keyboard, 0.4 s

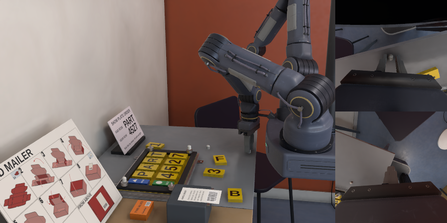R 383 457 1720, 0 100 0, 98 0 22, 0. L 307 593 1456, 0 100 0, -55 0 -83, 25. Base. Camera 1413, -1 28 96, 100 4 0

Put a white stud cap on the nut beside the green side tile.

L> f3 x25
